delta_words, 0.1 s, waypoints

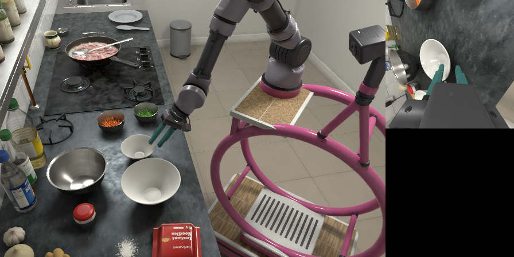R -105 812 858, -55 82 -16, 79 57 23, 28. Camera 871, 3 65 76, 100 -4 0

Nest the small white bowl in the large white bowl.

R right 0 cw 1 close 28
